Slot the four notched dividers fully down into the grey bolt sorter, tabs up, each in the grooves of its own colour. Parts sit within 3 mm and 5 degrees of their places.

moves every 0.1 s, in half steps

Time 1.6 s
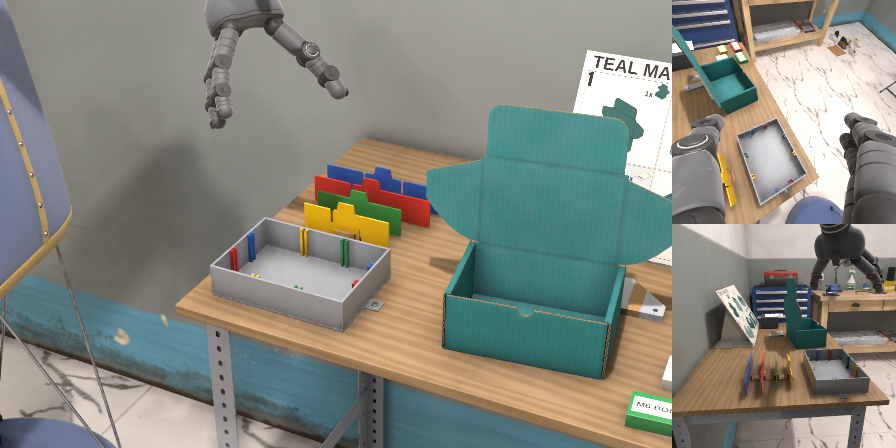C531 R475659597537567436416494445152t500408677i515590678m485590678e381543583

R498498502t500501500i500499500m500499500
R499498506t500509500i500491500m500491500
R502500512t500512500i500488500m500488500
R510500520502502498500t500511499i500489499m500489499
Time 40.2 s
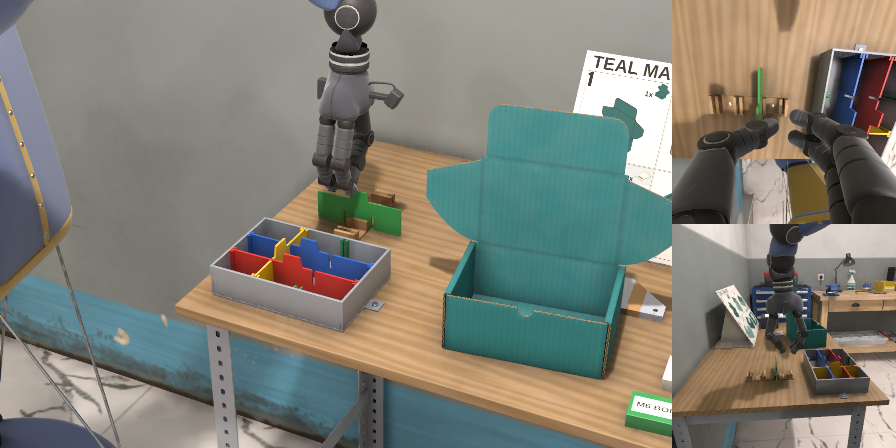C531 R498708635496600493456492410012t500482676i515517678m485517678e428576565

R522508549e523520536
R511514524e517518515
R504512509e513512502
R499508504e507508497
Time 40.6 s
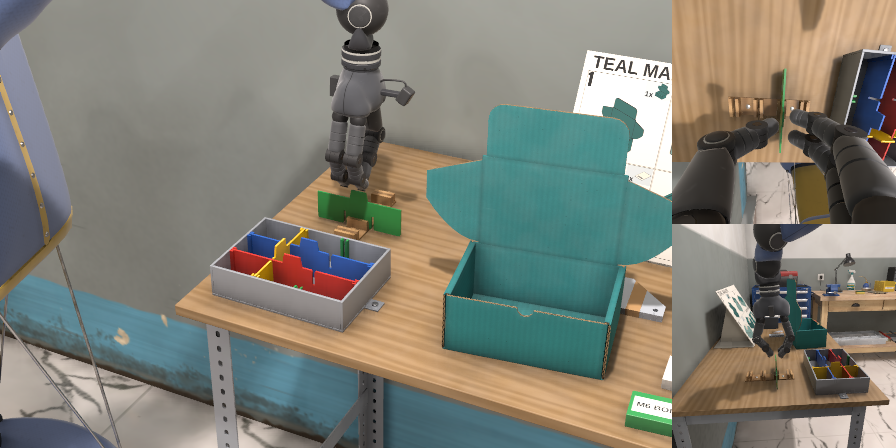C531 R502711641497600493456493410012t500482676i515517678m485517678e431579571

R498502502e505506495
Re504506497
hold
hold
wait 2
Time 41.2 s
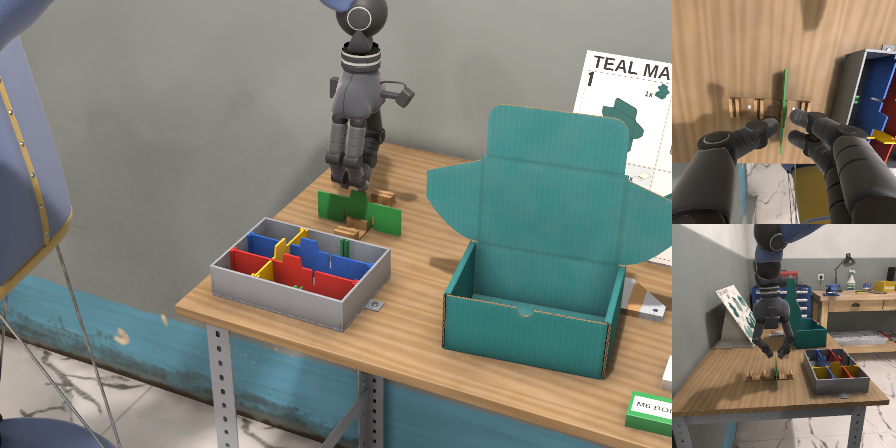C531 R502712642497600494456493410012t500482676i515517678m485517678e431580570

R498508502498500500500
R498516502496500503500
R500524502494500503500
R500528502
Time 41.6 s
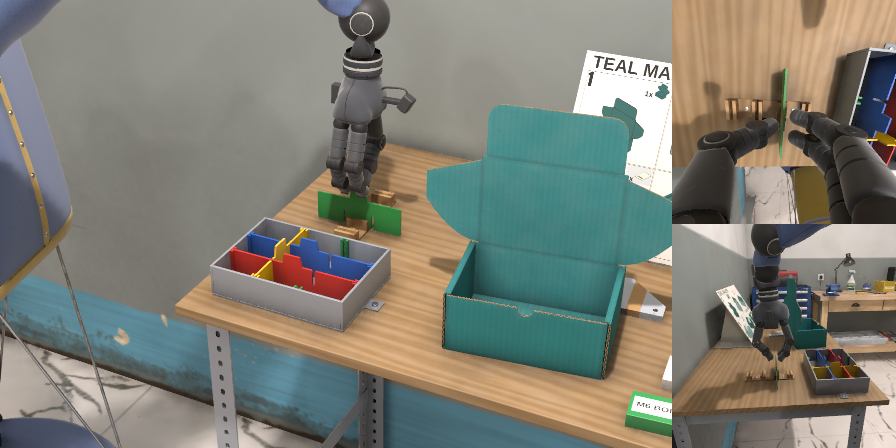C531 R502715642496600491456490411012t500482676i515517678m485517678e433581573

R498524502
R498514500
hold
hold
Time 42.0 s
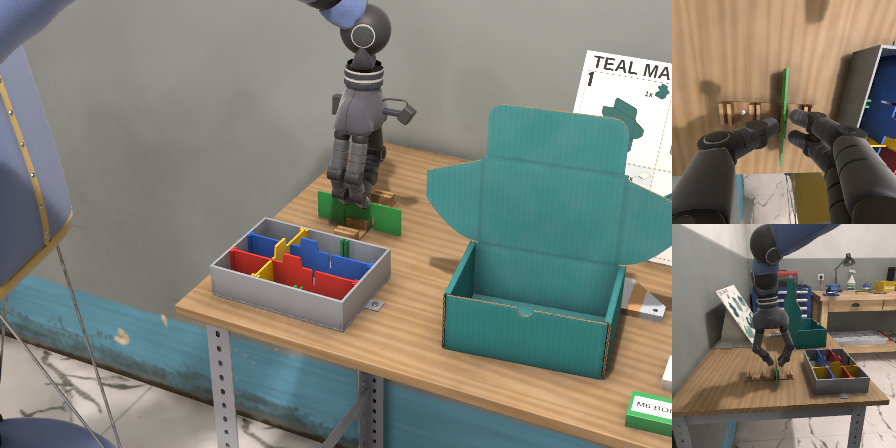C531 R502719641496599491456490411012t500482676i515517678m485517678e435584574

hold
Rt500504500i500496500m500495500
hold
Ri500496500m500495500
Rt500504500i500495500m500495500
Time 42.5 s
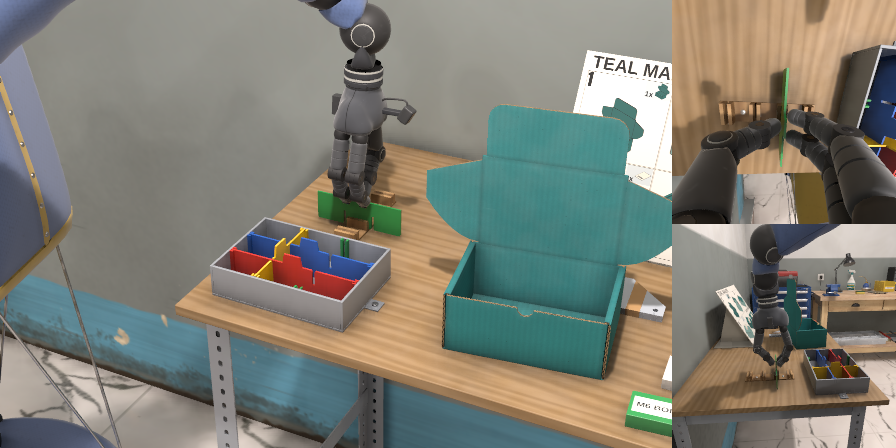C531 R502719641496600491456490411005t500485676i515513678m485512678e435584573

Rm500495500
Rt500504500i500495500m500495500
Rt500502499i500498499m500498499
Rt500509496i500494497m500493496
Rt500516492i500489494m500488493
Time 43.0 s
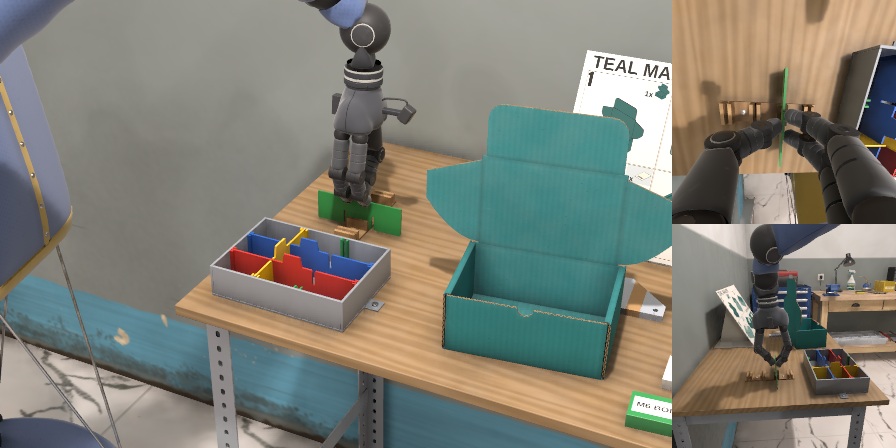C531 R502719641496600491456490411000t500488676i515509677m485509678e435583573

Rt500518491i500487494m500486493
R498490502m500486494
R498478502
R498454502
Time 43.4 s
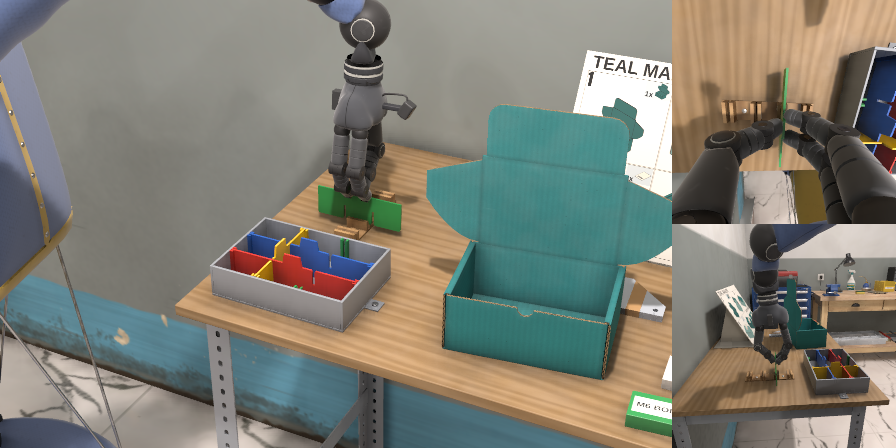C531 R502716642496599491456490411000t500489675i515509677m485508677e434582574

R498426500e469464510
R493414487500492500500
R487420462500478500500
R483444440502460502500
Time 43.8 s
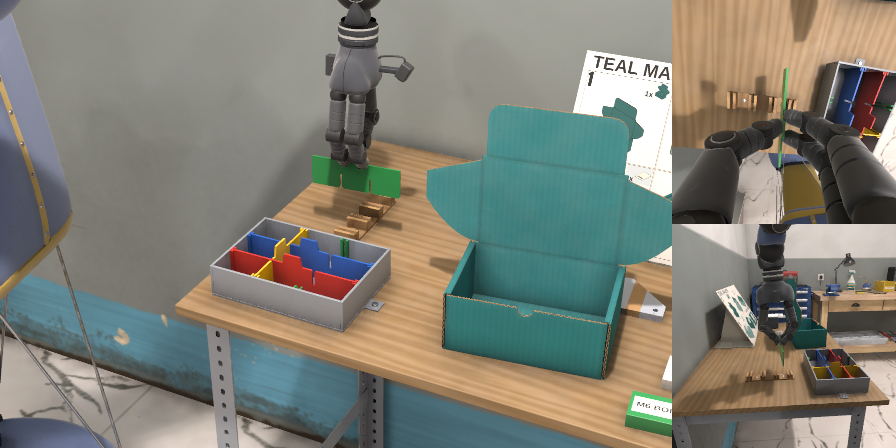C531 R500699636497600491467490406000t500489675i515509677m485508677e424572572

R479476435504442501500
R480494437504430501500
R481498441502428502500
R481498443502428502500
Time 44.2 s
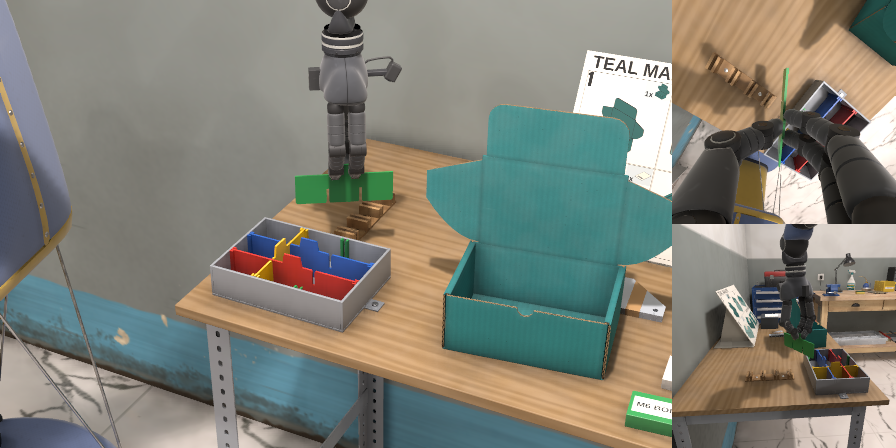C531 R496698621500600493519493402000t500489675i515509677m485508677e414565562

R481498443502428500500e475492444
R483498440502428500500e485506421
R482500438502426500500e482506428
R480498439500428498500e470492447
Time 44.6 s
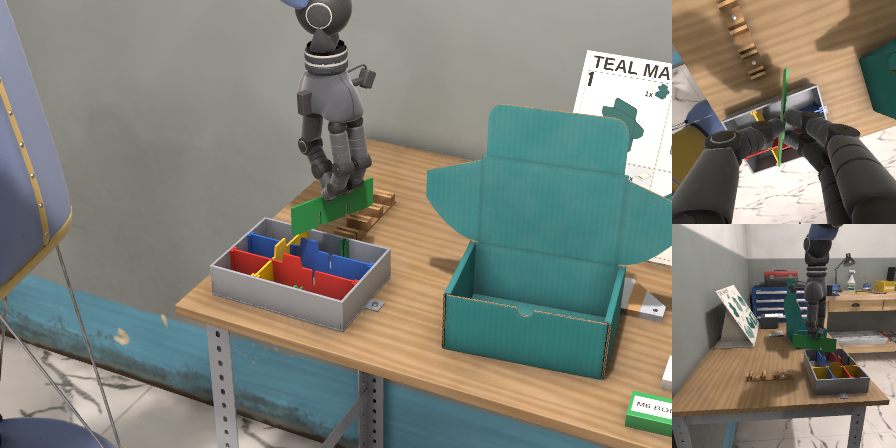C531 R493698607504600496569495427000t500489675i515509677m485508677e408563548

R479496435499432496500e460484459
R481506441500446498500
R485522454498468500500
R491528473498486500500
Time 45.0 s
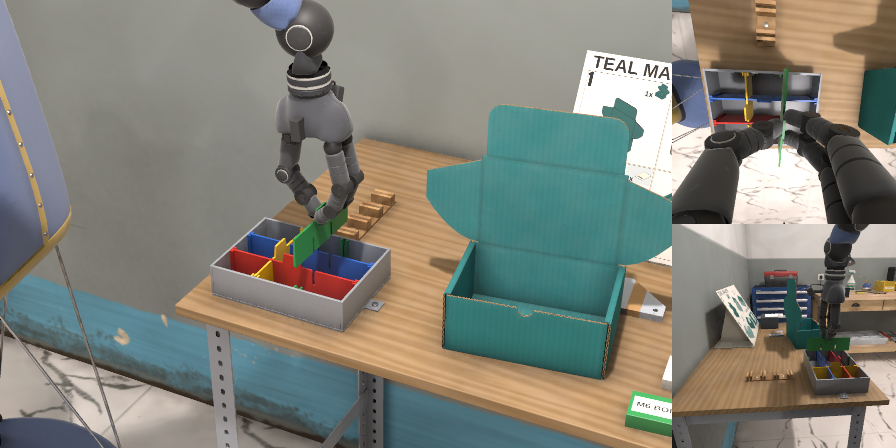C531 R489701595506600497589494455000t500489675i515509677m485508677e401561540

R497522493
R498514500
R498508502
hold
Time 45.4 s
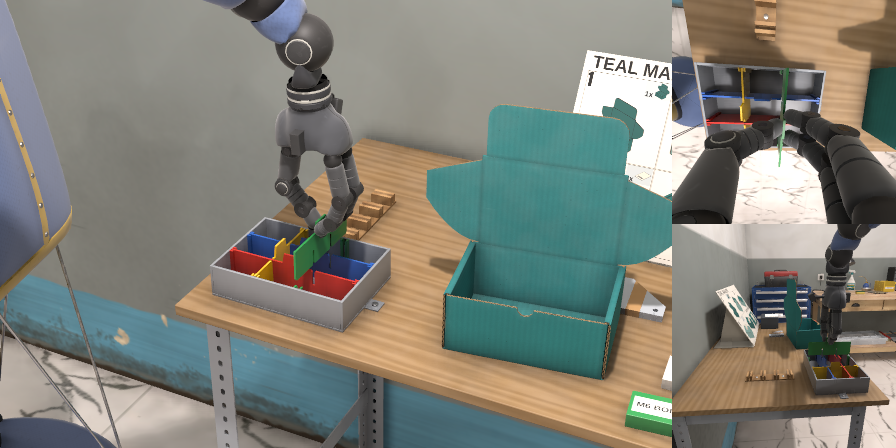C531 R489705595506600497589494455000t500489675i515509677m485508677e403562539

R498498502
R498498502500498500500
hold
hold
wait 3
